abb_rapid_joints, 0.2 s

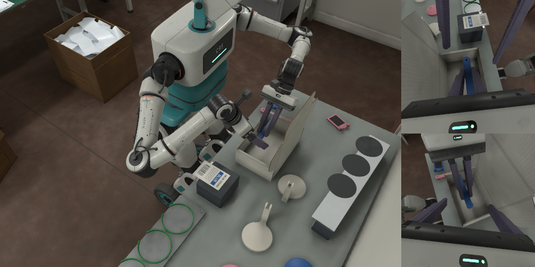R joints 50 60 -34 134 -93 81 4, 397 -140 157, 29 51 -81, 87 -50 0, 128. L joints 76 22 -72 103 -91 71 -15, 412 -89 121, -3 -57 -82, -100 4 0, 21. Torso joints 300. Base. Camera 693 -909 1141, -36 52 -78, 82 57 -1
T_ROB_R: MoveAbsJ [49.9,60.1,-34.4,133.8,-93.1,80.8,3.8], vmax, fine, tool0;
T_ROB_R: g_MoveTo 128.0;
T_ROB_L: MoveAbsJ [75.8,21.7,-71.8,102.8,-91.5,71.3,-15.2], vmax, fine, tool0;
T_ROB_L: g_MoveTo 21.1;
Set_torso [299.8];
Set_base [0.0,0.0,0.0];

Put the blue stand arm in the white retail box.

T_ROB_L: MoveAbsJ [75.0,22.3,-72.1,103.3,-91.9,70.8,-15.5], vmax, fine, tool0;
T_ROB_L: g_MoveTo 0.0;
Set_base [-0.1,0.0,0.0];
